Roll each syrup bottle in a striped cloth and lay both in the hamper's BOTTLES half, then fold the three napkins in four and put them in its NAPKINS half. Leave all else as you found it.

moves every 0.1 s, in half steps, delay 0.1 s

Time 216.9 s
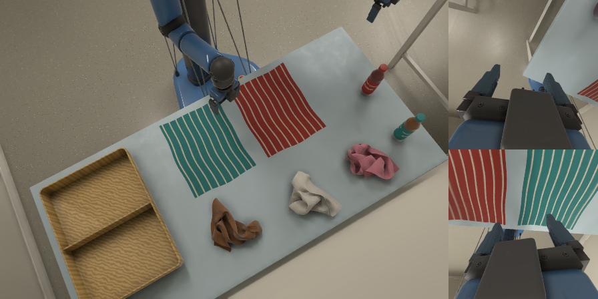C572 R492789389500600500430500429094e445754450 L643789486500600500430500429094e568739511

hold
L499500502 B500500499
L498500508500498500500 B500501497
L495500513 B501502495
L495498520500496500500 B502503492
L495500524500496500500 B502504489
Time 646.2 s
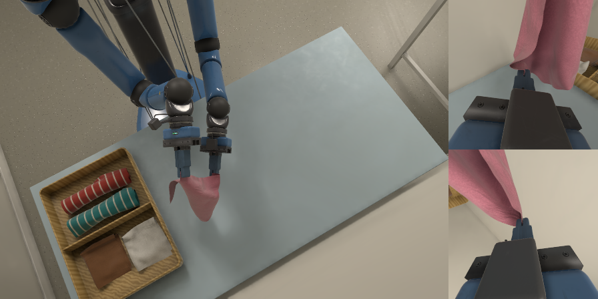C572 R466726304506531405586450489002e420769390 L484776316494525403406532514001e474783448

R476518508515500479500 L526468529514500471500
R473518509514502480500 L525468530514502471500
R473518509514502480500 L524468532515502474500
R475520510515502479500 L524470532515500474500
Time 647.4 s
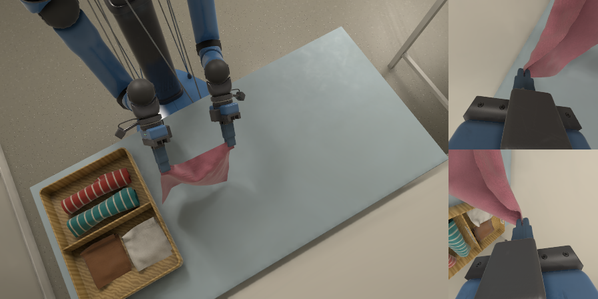C572 R449742314525554419552422465002e403778393 L497759340520554418442574535001e475782445

R469538543513500478500 L494490557514500471500
R471538544515500479500 L494490557516500472500
R473534540514502480500 L493490550515500474500
R477532537513502482500 L493492546513500478500
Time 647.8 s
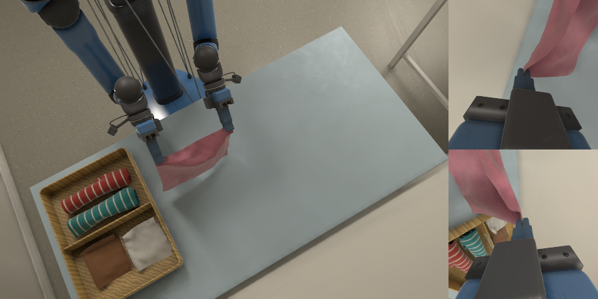C572 R443750323534557425538419456002e392783402 L496756353532558425459580544001e472783449

R481526529511502483500 L495494538513502479500
R487518521509500487500 L497494528511502483500
R492510512505500494500 L500498513505500489500
hold
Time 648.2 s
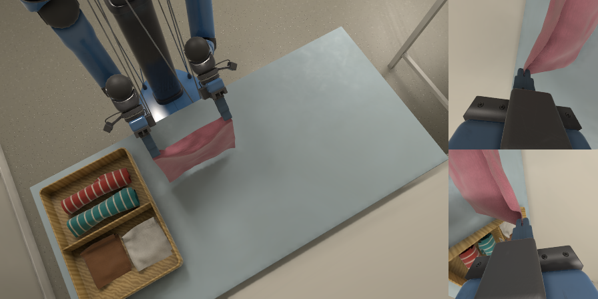C572 R439755329540559429529419449002e386785408 L495755360539559429471581551001e470784450

hold
hold
hold
L499498502
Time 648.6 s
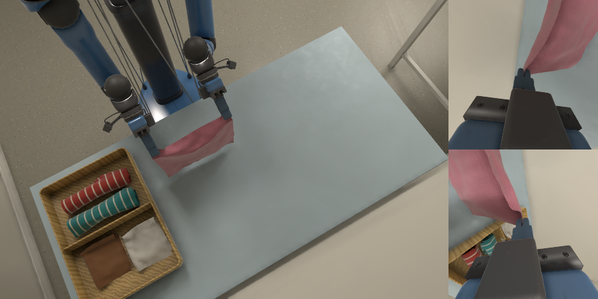C572 R439755329540559429529419449002e386785408 L495755360540559430471581551001e470784450

hold
hold
hold
hold
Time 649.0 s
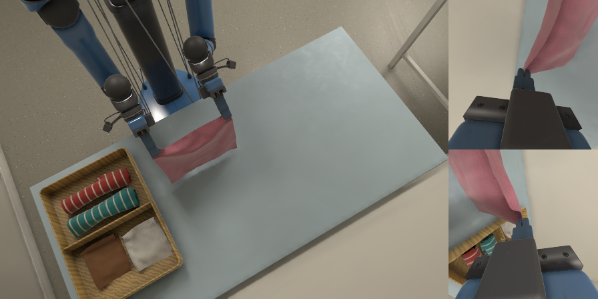C572 R439755329540559429529419449002e386785408 L495755360540559430471581551001e470784450

hold
hold
hold
hold
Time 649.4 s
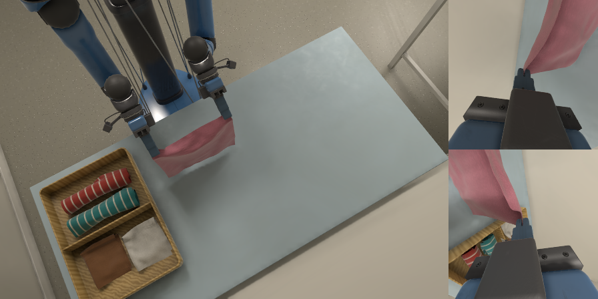C572 R439755329540559429529419449002e386785408 L495755360540559430471581551001e470784450

hold
hold
hold
hold
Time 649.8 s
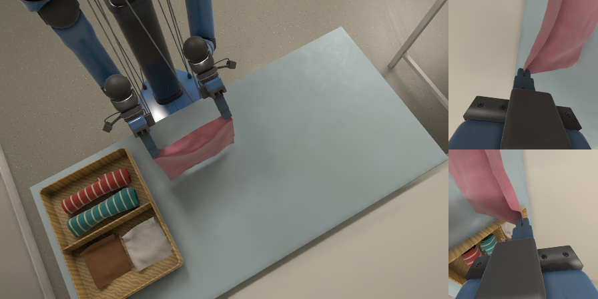C572 R439755329540559429529419449002e386785408 L495755360540559430471581551001e470784450

hold
hold
hold
hold
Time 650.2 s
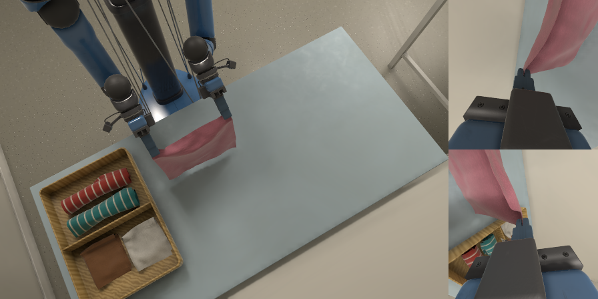C572 R439755329540559429529419449002e386785408 L495755360540559430471581551001e470784450

hold
hold
hold
hold
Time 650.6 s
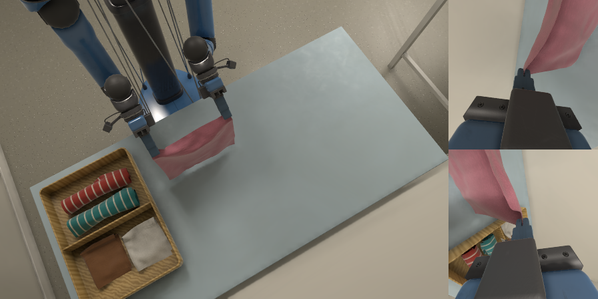C572 R439755329540559429529419449002e386785408 L495755360540559430471581551001e470784450

R500506500 L502506501
R500512500 L502512501
R498518499 L504518502
R498522499 L504522502
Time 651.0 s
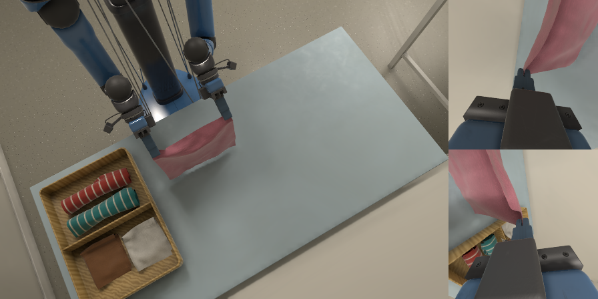C572 R439758329540559429529419449002e384786410 L495758360540559430471581551001e470784453

R498524499 L504524502
R499526497 L503526499
R504528488 L507528490
R511530479502500501500 L512530481502500501500
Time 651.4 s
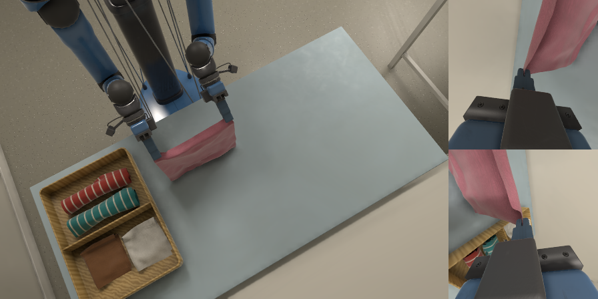C572 R439764328540559429529419449002e381786413 L497764359540559430471581551001e470785457

R517532471 L517532471504500502500
R521532463502500501500 L521532463504500502500
R520532461504500502500 L522532462
R522532462 L519532462502500501500
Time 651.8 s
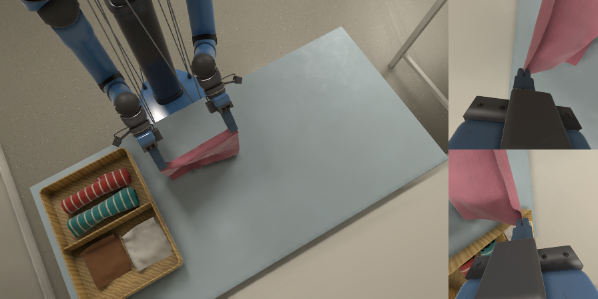C572 R443770321539560430530420448002e382786412 L500770353539561431470579553001e471785456

R520530465502500501500 L520532465504500502500
R519528467502500501500 L519530467
R519530467502500501500 L519528467
R519530467502500501500 L519528467502500501500
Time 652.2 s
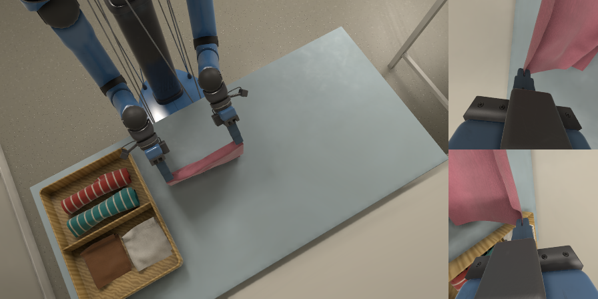C572 R448778312538562432531422446002e386785407 L505778344539562432469578554001e473784451

R518530469 L519530467
R517528466502500501500 L519530467502500501500
R518528464 L519530467502500501500
R520530465502500501500 L518530464502500501500
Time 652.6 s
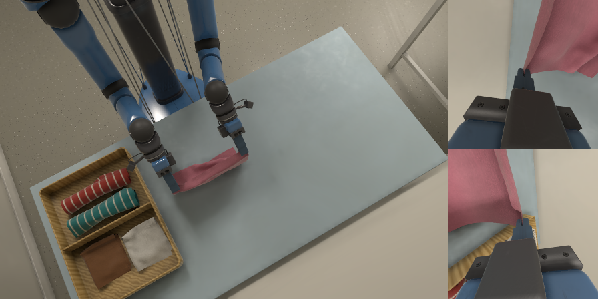C572 R452785304538563433531423445002e389784402 L510785337538564433468577556001e474782446

R522532460504500502500 L521532459502500501500
R525536454 L525536454504500502500
R527538451504500502500 L529536452
R528536454 L526536453502502501500
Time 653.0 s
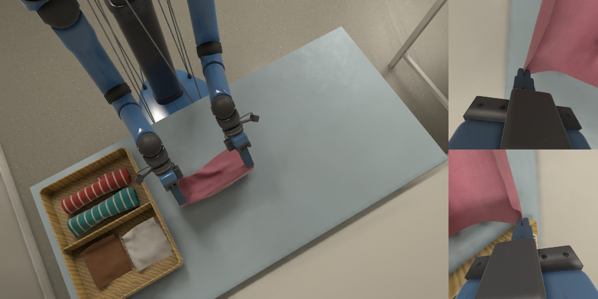C572 R457793295537565434532424443002e393781395 L515793327537566435467575557001e477779439

R522528460502500501500 L522532460502502501500
R517522471502502501500 L517522471502500501500
R507512486 L509510487
R501502498
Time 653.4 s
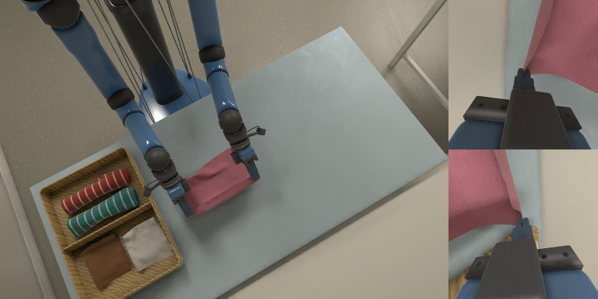C572 R461798288536567435532425442002e396779390 L519798320537567435467574558001e479777434

L499498502
hold
hold
L498500499502500501500
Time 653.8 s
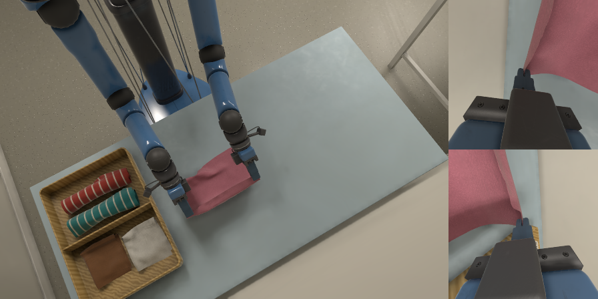C572 R461798288536566435532425442002e396779390 L519798320537567435467575558001e479777434

hold
hold
hold
hold
R504498493 L505498494498500499500
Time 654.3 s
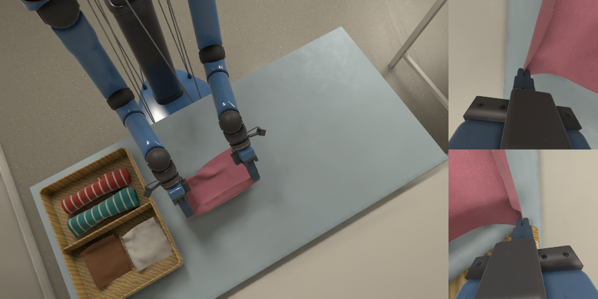C572 R461798288536567435532425442002e396779390 L519798320536567436467574559001e479776433

R508498484 L510498485
R514498476498500499500 L513498478498500499500
R516498472496500498500 L514498471496500498500
R517496471497500496500 L517498471496500498500
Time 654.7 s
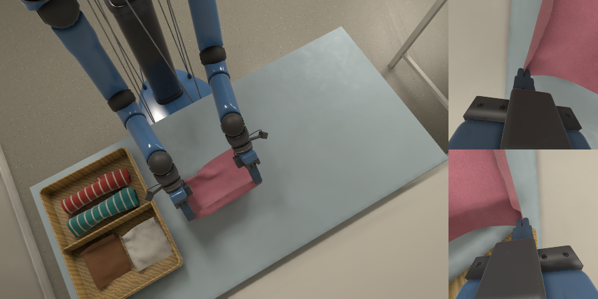C572 R463798284537566434532425443002e398777388 L521798316537566435467575557001e480775431

R516496468497500496500 L518496469496500498500
R519498462496500498500 L521496463496500498500
R522498460496500498500 L522498460496500498500
R522498462495500497500 L522500462496500498500
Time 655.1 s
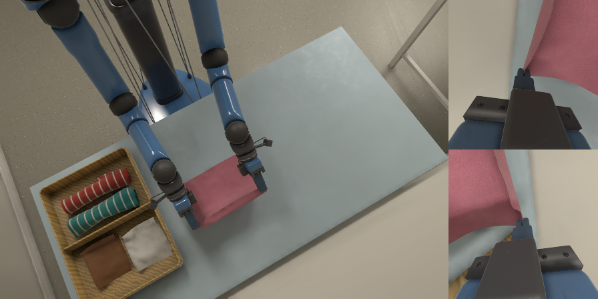C572 R468797275538563432531423445002e402773380 L526797307538563433469577555001e483770423

R518500469 L518500469496500498500
R510500485498500499500 L510498485
R502498496 L502498496
hold
